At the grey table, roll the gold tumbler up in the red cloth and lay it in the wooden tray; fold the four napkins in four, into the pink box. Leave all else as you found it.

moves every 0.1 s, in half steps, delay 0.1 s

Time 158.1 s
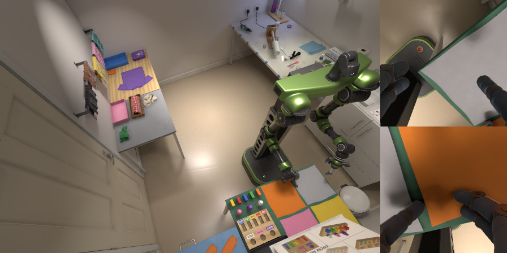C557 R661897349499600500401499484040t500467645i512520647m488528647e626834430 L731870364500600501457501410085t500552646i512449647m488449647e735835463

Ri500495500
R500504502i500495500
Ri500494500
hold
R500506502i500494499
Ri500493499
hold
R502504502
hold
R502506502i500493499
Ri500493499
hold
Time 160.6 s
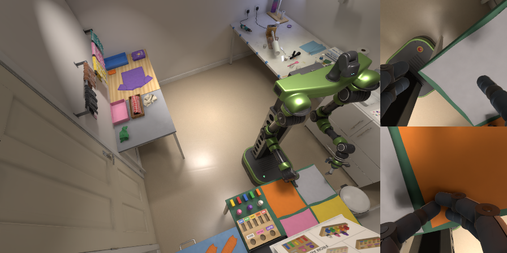C557 R661897349499600500401499484002t500486643i512501645m488510645e626834430 L731870364500600501457501410085t500552646i512449647m488449647e735835463

Rt500502501m500497501
R498506502t500503501m500496501
Rt500504500m500495500
Rt500505500m500494500
R498506502t500506500
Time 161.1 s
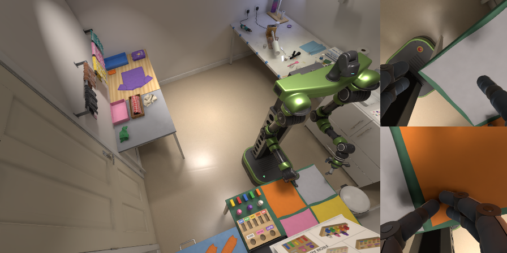C557 R661897349499600500401499484002t500487646i512503647m488509647e626834430 L731870364500600501457501410085t500552646i512449647m488449647e735835463

R500506502t500505500
Rm500497499
Rt500511494i500492496m500489495
Rt500519489i500485492m500481491
R500504502t500524485i500481489m500479489
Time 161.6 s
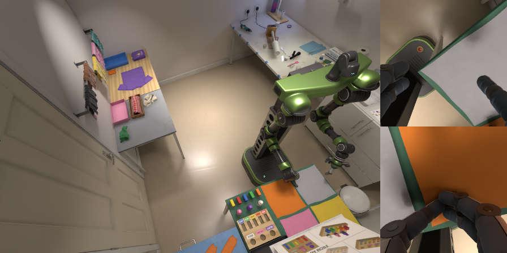C557 R661897349499600500401499484000t500494644i512502646m488503646e626834430 L731870364500600501457501410085t500552646i512449647m488449647e735835463

Rt500521487m500483491
R500502502t500519488
R500504502t500518489i500484491
L500500502
R500504502
R500506502
Rt500515491i500486493m500487493
Rt500509495i500492496m500492496
Rt500503498i500497499m500497499
Rt500497501i500502501m500503501
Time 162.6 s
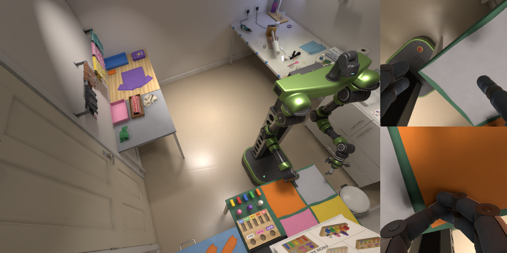C557 R661897349499600500401499484000t500497643i512500644m488500644e626834430 L731870364500600501457501410085t500552646i512449647m488449647e735835463

R500504502t500497501i500503501m500504501
Rt500507497i500495498m500496498
Rt500517491i500487494m500488494
R498506500t500520488i500484492m500484492
hold
